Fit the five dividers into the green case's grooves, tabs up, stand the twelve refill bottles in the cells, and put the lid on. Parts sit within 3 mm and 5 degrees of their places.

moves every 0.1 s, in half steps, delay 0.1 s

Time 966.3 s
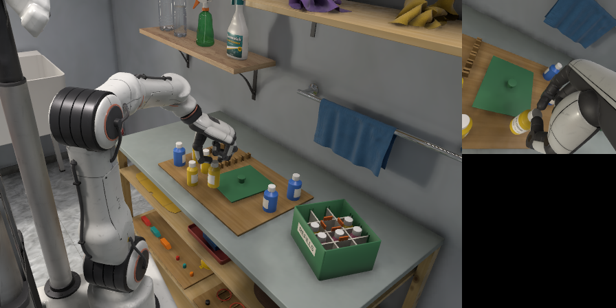C530 R496661511500600500597500525005t524547655i525584657m509563590r486559580l469559573e439575400

R573446439500500498500t502517492i503484492r499502499
R575458437
R577470433498500498500
R582484430i503484491
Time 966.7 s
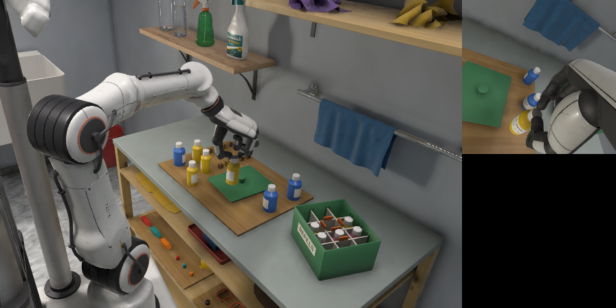C530 R511650498499600501597500525005t524547655i525584657m509564589r485561580l469559572e433576393

R584492430
R582496432
R582498432
R582500430
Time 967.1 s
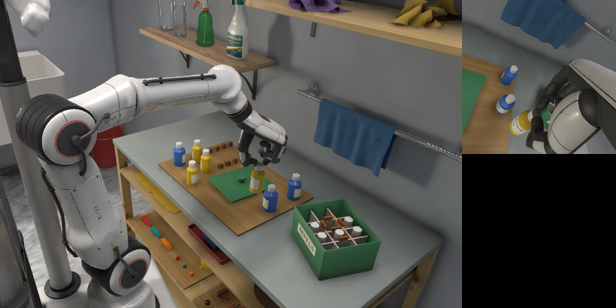C530 R531648482499600500597501526005t524547655i525584657m509564589r485561580l469559572e428577395

R582500430
R582498430
R582498432
R584500430
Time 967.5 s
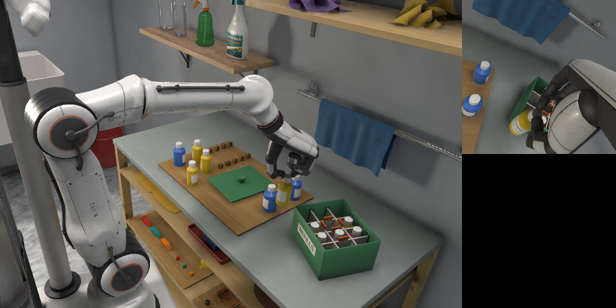C530 R547648468499600500597501526005t524547655i525584657m509564589r485561580l469559572e429576400

R584500430
R582500432
R582500432498500498500
R582504430
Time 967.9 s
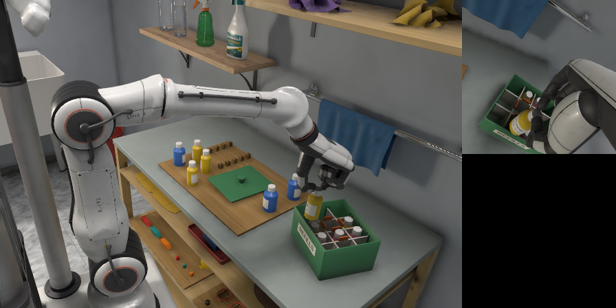C530 R564648454499600500597501526005t524547655i525584657m509564589r485561580l469559572e437575406

R577508433
R561510448
R543508463
R522504483
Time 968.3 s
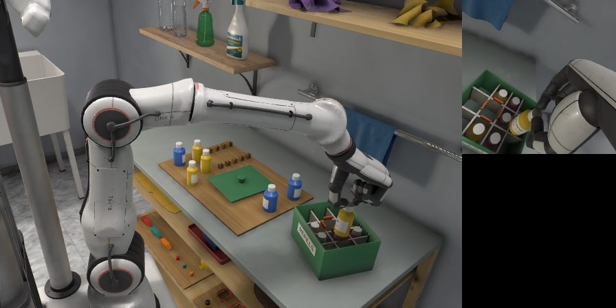C530 R581649440499600500597501526005t524547655i525584657m509564589r485561580l469559572e449575409

hold
hold
hold
hold
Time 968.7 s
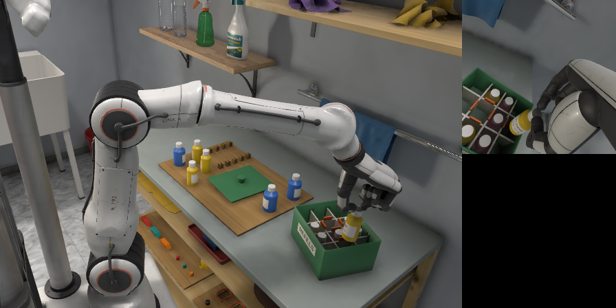C530 R584650438499600499597501526005t524547655i525584657m509564589r485561580l469559572e452576409

hold
hold
R496498499
hold
R498498500
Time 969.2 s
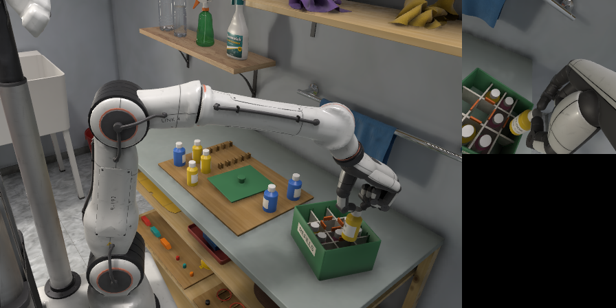C530 R583650438500600499597501526005t524547655i525584657m509564589r485561580l469559572e451576409

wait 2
R502514500
R506532501
R504546501502502500500
R500548500
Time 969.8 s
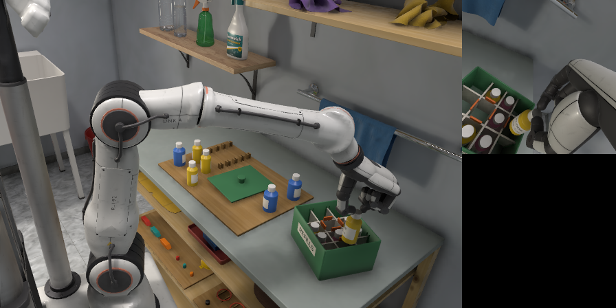C530 R584653438500600499597501526005t524547655i525584657m509564589r485561580l469559572e453576409

R496558497501500496500
R492568499501500492500
R492570499501500492500
R492566497501500494500
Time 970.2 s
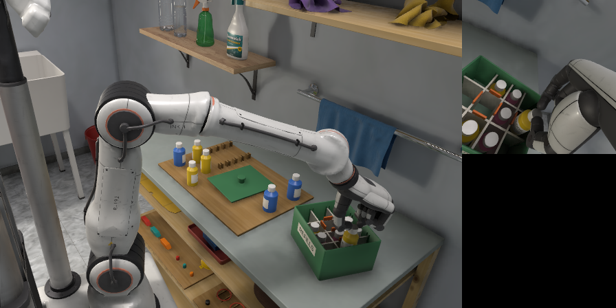C530 R584669438502600500597498525005t524547655i525584657m509564589r485561580l469559572e454576410

R494550497501500496500
R496530499
R498512500
hold
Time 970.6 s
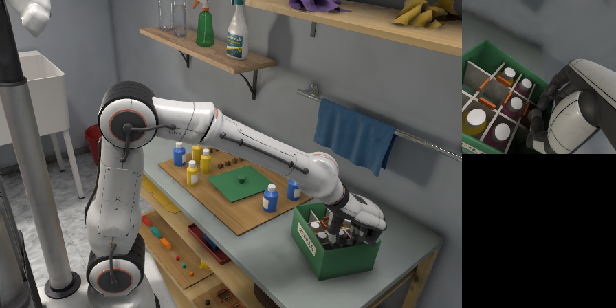C530 R583678438504600500597496525005t524547655i525584657m509564589r485561580l469559572e455576410

hold
Rt501509496i501492496
Rt499500500i500499500
R498500500500502500500t500499500i500501500
R498498500t500498500i500502500
R498490500t500497500i499503500
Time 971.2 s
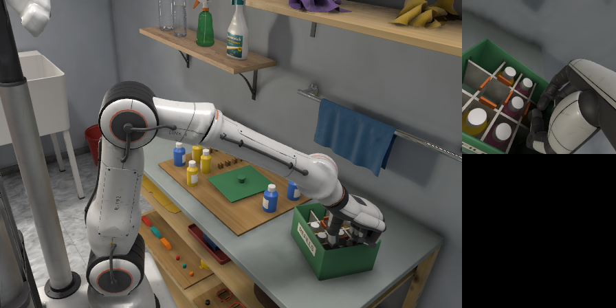C530 R583678438505600500597495525006t524547655i525584657m509564589r485561580l469559572e455576410

R500478500t500496500i499504500
R500460500t500492500i499509500m500498507r500500504l501497504
R498446502500498500500i499509499m500499508r500498505l501496505
R484446518i499506499m500500508r500497510l500499506
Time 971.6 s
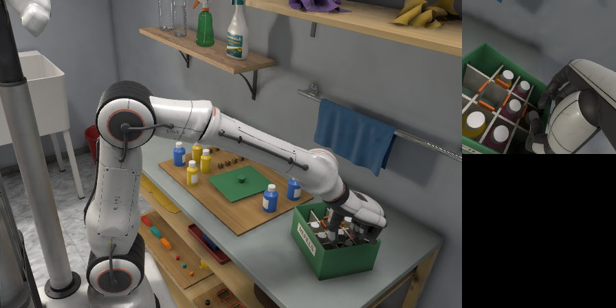C530 R583672438505600500597495525015t524540655i524592657m509562593r485560582l469557575e453576409

R469456538500496500500m499500509l501499504
R453476562500494502500r500500505
R446492576m500499506r500500503l501500502
R441500581500496502500r500500503l501500502
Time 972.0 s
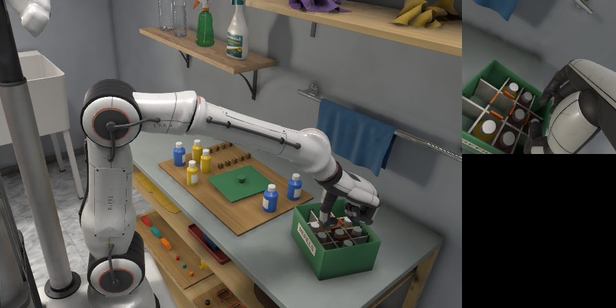C530 R577665446505600500596495527020t524537655i524596656m509562603r486558590l469556580e447575409

R439500581501494504500l501500502
R439498581501492504500r500499502l501500502
R439500581499492504500l500500503
R439500581499494504500
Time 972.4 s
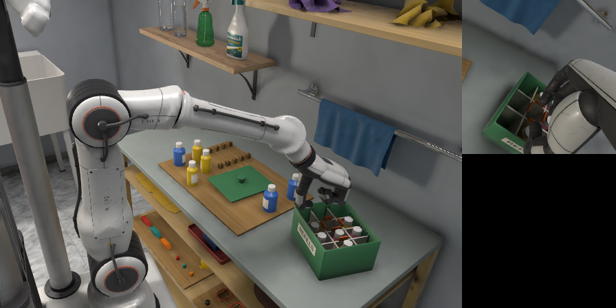C530 R563665466503600500595497531020t524537655i524596656m509562605r486557593l470556582e441575407

R439500581501494504500
R441502579501492504500
R441502581501492504500l501500500
R439506581501494504500
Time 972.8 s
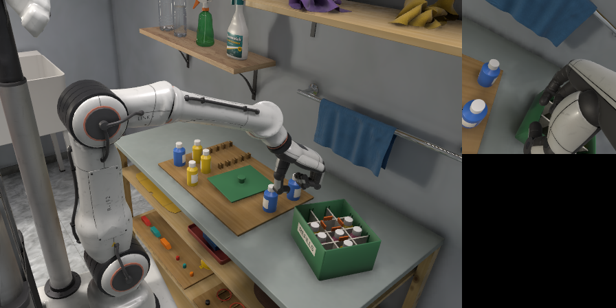C530 R552665481502600499594498535020t524537655i524596656m509562605r486557594l469556584e440575407

R444512575502496502500
R454514559
R471510539502498502500
R485504520
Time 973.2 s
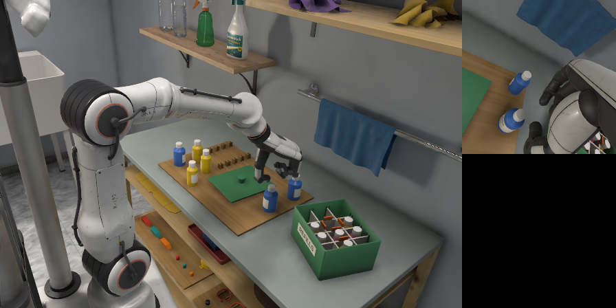C530 R539667498501600499593499538020t524537655i524596656m509562605r486557594l470556584e442575409

R495502505
hold
hold
hold
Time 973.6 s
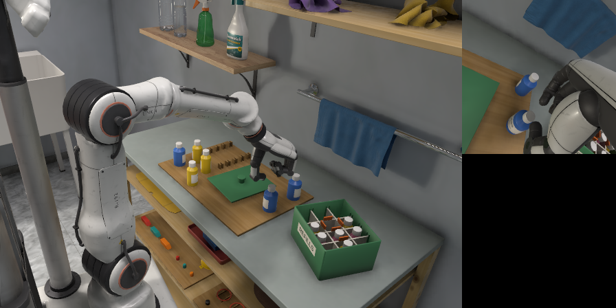C530 R538668500500600500592500538020t524537655i524596656m509562605r486557594l470556584e442575409

hold
hold
R501498496
hold
hold
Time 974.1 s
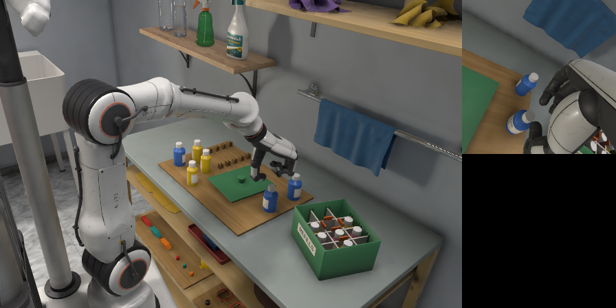C530 R538668500500600500592500538020t524537655i524596656m509562605r486557594l470556584e442575409

hold
R506518503t501505500i501495500
R513538506
R512544504i500495500
R504534499t500502500i500496500
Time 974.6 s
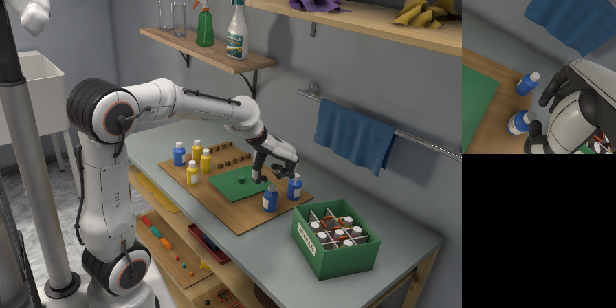C530 R540673501500600500592500538014t525541655i525591656m509562605r486557594l470556584e445575412

R498518498
R498504498t499502500
Rt499500499i500498499
Rt500505498i501494498m500500497r500501497l500500498
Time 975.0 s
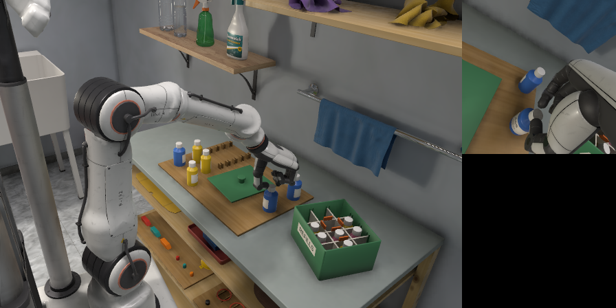C530 R540677501500600500592500538010t524543655i525589657m509562605r486557594l470556584e446575413

Rt500503500i500497500m499500500r500501500l500500501
Rt500504501i500496501r500500501l500500501
Rt500503501i500497501m500500502
Rt500503500i500495500
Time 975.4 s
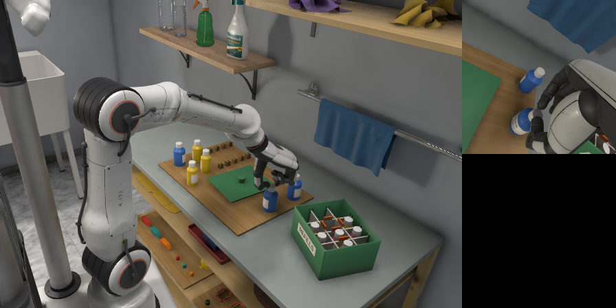C530 R540677501500600500592500538005t524547655i525585657m509561605r486557594l469556585e446575413

R500500498t501502498i501497498r500500499l501500499
Rt501509495i502491495m500501497r500500496l501500497
Rt502515492i503486492m500500495l501501496
Rt502516492i503485492r500500496l501501496
Rt502518492i503484492m500500495r500500496l501501496
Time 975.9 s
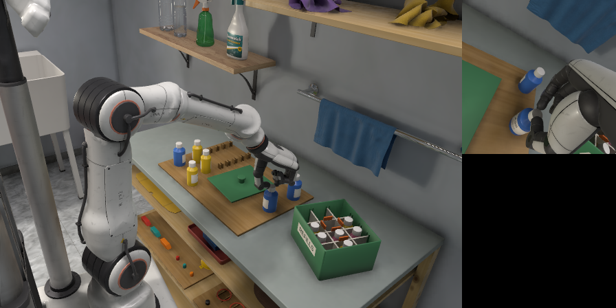C530 R540677501500600500592500538005t524547655i526584657m509562602r486557591l470556582e446575413

R500494498m500500496r500500496
R500486498m500500496r500501496l500501497
R509464491m500500496r500501496l500501497
R520442483
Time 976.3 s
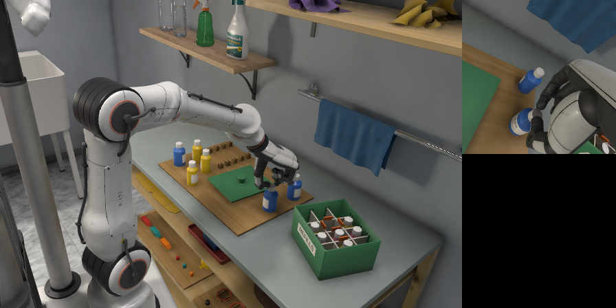C530 R540675500500600500592500538004t524547655i526584657m509562596r486557586l470557577e445575412

R536426468m500500496r500501496l500501497
R546420460m500501496l500501497
R552416454
R555422453m500502498r499502498l500501498
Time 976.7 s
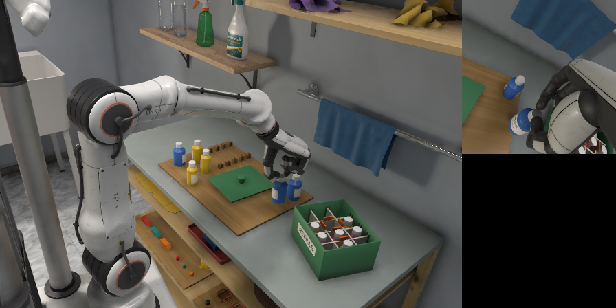C530 R547662495500600500592500538005t524547655i526584657m509562592r486558582l469559574e443575410

R564438446
R573458439
R580484432m500500499r500502499
R577500433
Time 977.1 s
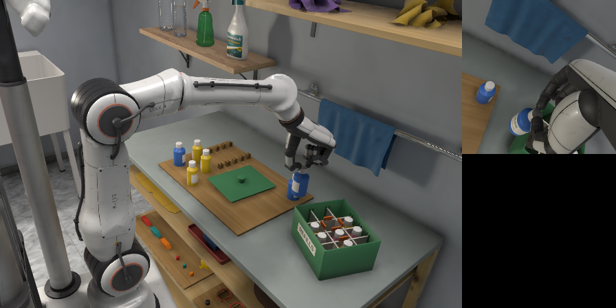C530 R563648482500600500592500539006t524547655i526584657m509564590r486560580l469560572e447575411

R562508446
R541506463
R521504481
R505500493
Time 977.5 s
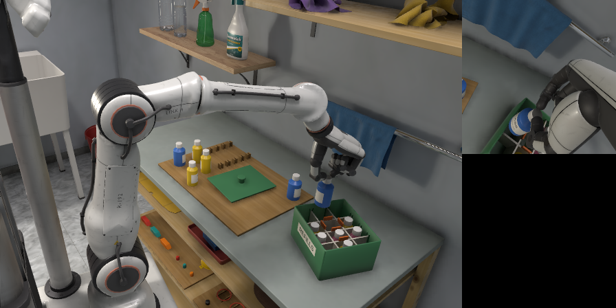C530 R575650472499600500592501539005t524547655i526584657m509564589r486561579l469560572e453576413

hold
hold
hold
hold
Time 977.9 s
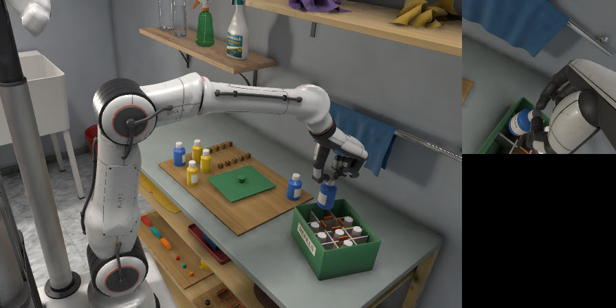C530 R575650471500600500592500538005t524547655i526584657m509564589r486561579l469560572e452576413

hold
R498498500
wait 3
R498514498
R498532498
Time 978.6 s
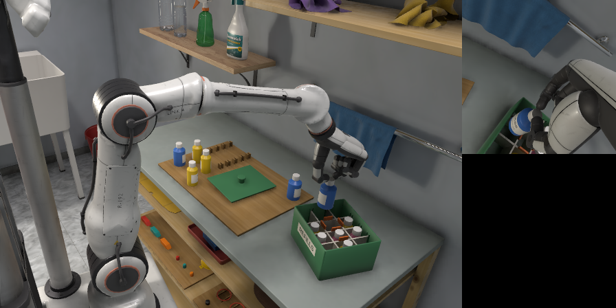C530 R575650471500600500592500538005t524547655i526584657m509564589r486561579l469560572e452576413

R498544498
R498548498
R498558500
R496570499500500498500
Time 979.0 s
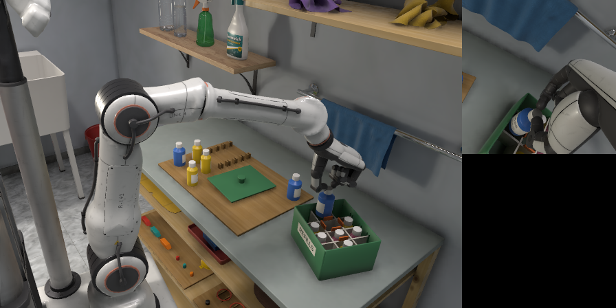C530 R575659471500600500592500538005t524547655i526584657m509564589r486561579l469560572e453576413

R496570499t503517491
R496562497503500496500
R498548498
R498530498
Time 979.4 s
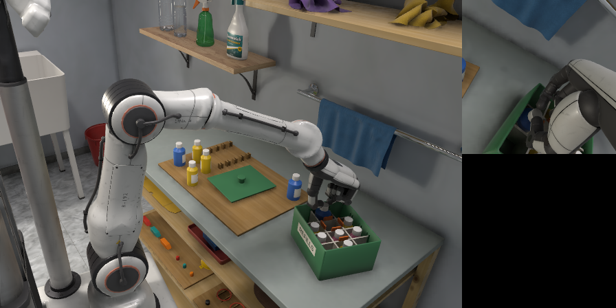C530 R575674471501600500592499539005t524547655i526584657m509564589r486561579l469560572e456577414

hold
R498500500
hold
hold
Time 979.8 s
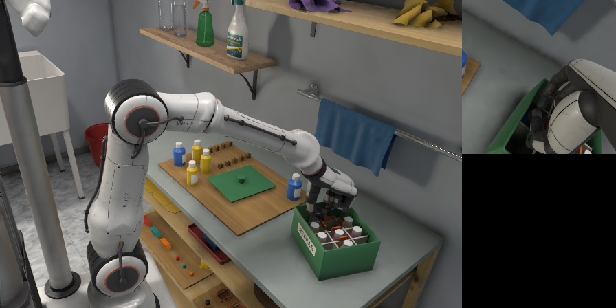C530 R575678471502600501592498539005t525547655i526584657m509564589r486561579l469560572e457577415

R498500498t502509496i501491496
Rt501500500i500499500
R498498498t500499500i500501500
R498496498t500498500i500502500
R500490500t500497500i500503500
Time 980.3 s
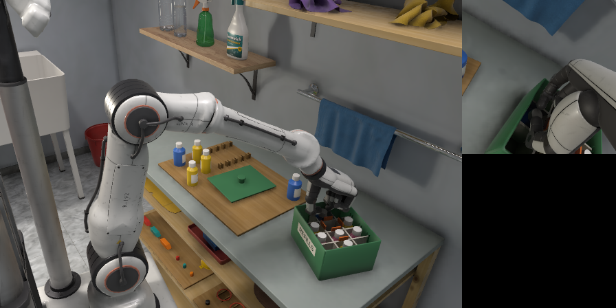C530 R575678471502600501592498539006t525547655i526585657m509564589r486561579l469560572e457577415

R500478500t500496500i500505500m500499503r500499502l500499502
R498458500t499491500i498509499m500499508r500500505
R494442501500498500500t499493499i498508499m500497510r500497508l501497507
R474444515500494500500m500498510r500499504l502496506
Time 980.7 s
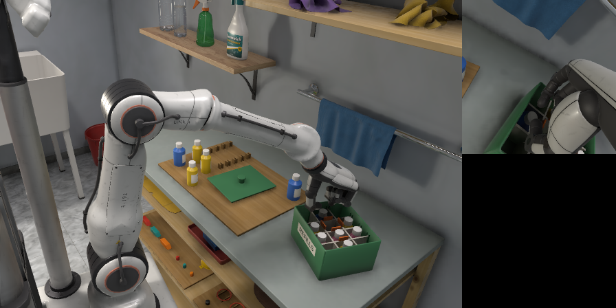C530 R575672472502600501592498539016t524540655i525592657m509562594r486561583l468559574e455576414

R450458530500490500500t500499500m500500508r500496506l501498507
R428480543498486500500m500501506r500498506l501499506
R413494551500484502500r500499506l500501504
R408500555500484502500r500500503l501500503
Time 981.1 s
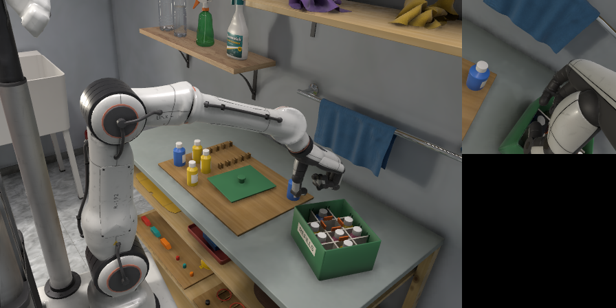C530 R562665479502600500589498546020t524537655i524595656m509562604r486557591l470555583e448575411

R408500555500484502500r500500502
R408500555502482502500
R406500556501480504500
R408500556501482504500
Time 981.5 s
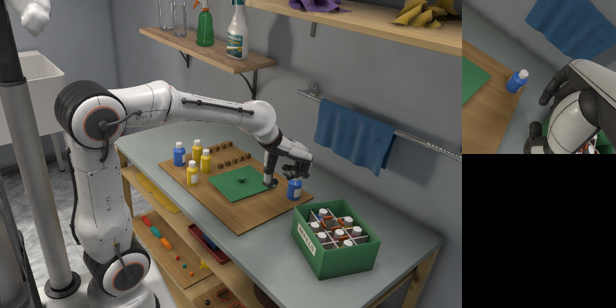C530 R540665493502600500581498559020t524537655i524595656m509562605r486557594l470555585e438575405

R408500556499482504500
R406500554500480502500
R406500554502480502500
R406500556501480504500
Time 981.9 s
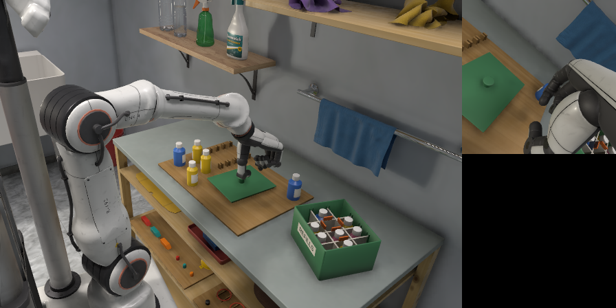C530 R520665505503600500572498569020t524537655i524595656m509562605r486557594l470555585e435575400

R408500556501482504500
R408500556501482504500
R408500556501480504500
R408500556501480504500
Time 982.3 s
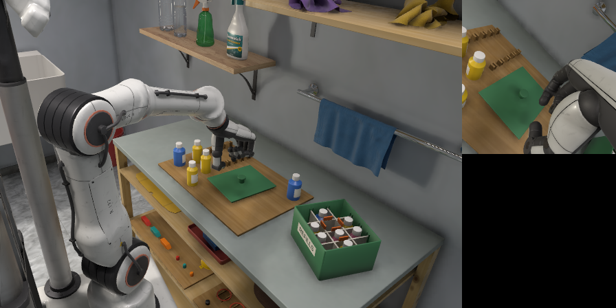C530 R500665517502600499562499579020t524537655i524595656m509562605r486557594l470555585e437575399

R406500556501482504500
R406506554502484502500
R412512553502486502500
R428514543
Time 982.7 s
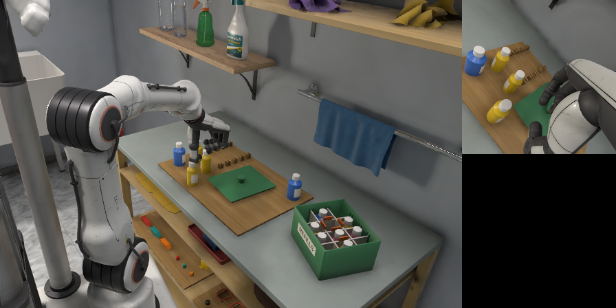C530 R480666529502600499552500585020t524537655i524595656m509562605r486557594l470555585e439575402

R452512530501496504500
R476506515
hold
hold
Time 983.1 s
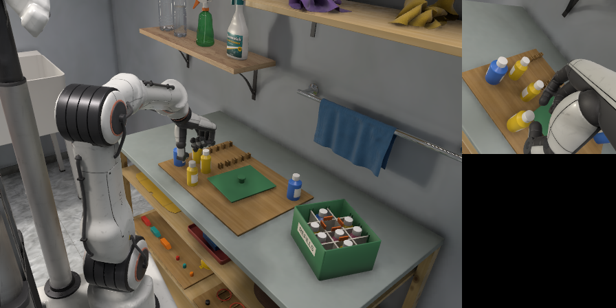C530 R473668533501600499551500586020t524537655i524595656m509562605r486557594l470555585e440575405

R500498498
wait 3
R503500496
hold
R502498498
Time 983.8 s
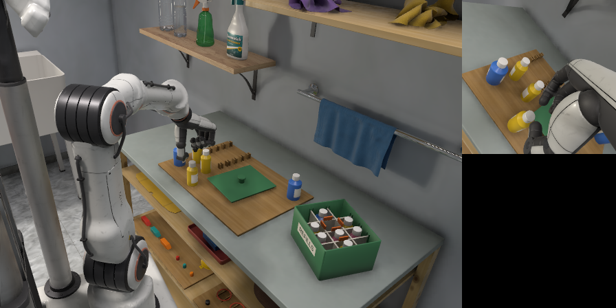C530 R473668533500600500551500586020t524537655i524595656m509562605r486557594l470555585e440575405

hold
hold
R505518505t500505500i500495500
R509538511
R507544509i500495500
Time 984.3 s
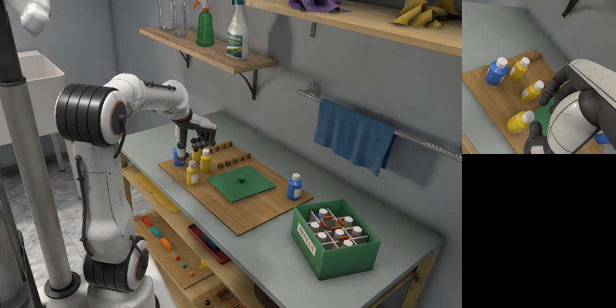C530 R474671534500600500551500586016t524540655i524593656m509562605r486557594l470555585e441575408

R504534503t500502500i500497500
R500518498t500502500
Rt500502500
Rt500500499i500498499
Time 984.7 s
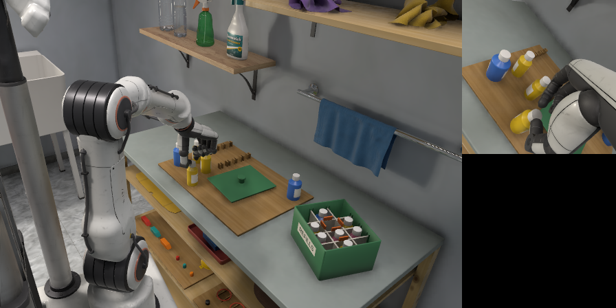C530 R475677535500600500551500586011t524543655i525590657m509562605r486557594l470555585e441575410

Rt501504498i501493498m500500497r500501497l500500497
Rt500504500i500497500m499500501r499500500l500500499
Ri500496501r500500501l500500501
Rt499503501i500497501l500500502
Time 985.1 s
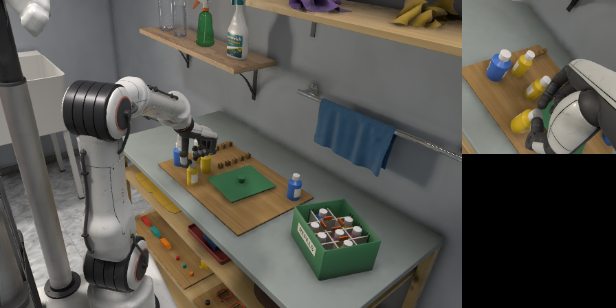C530 R475677535500600500551500586005t525547654i525585656m509561604r486557592l470555583e441575410

Rt500498500i500499500
Rt501505497i501495497m500501498r500500498l501500498
Rt502511494i502489494m500500495r500500496l501501496
Ri502489494r500500496
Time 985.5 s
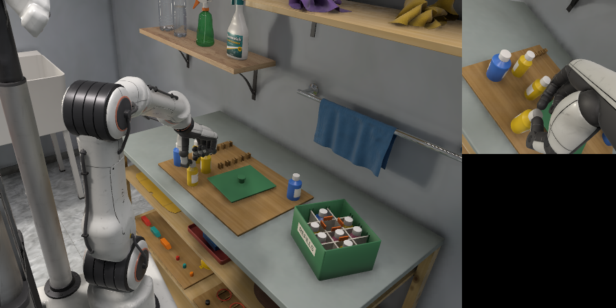C530 R475677535500600500551500586005t524547654i525585656m509561605r486557594l470555585e441575410

Rt501514494i502487494m500500495r500500496l501501496
Rt501512495i502488495m500500495r500500496l501501496
R502494498t501508497i502492497r500500496
R503486496i501493497m500500496r500501496l500501497
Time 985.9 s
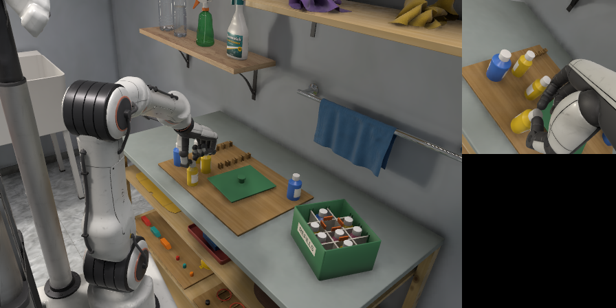C530 R475677535500600500551500586005t524547655i525584657m509562597r486557587l470557579e441575410

R514468488m500500496r500501496l500501497
R529452478m500500496r499501496l500501497
R547442466i502492496m500501496r499501496l500501497
R560440455t501510496i502490495l500501497
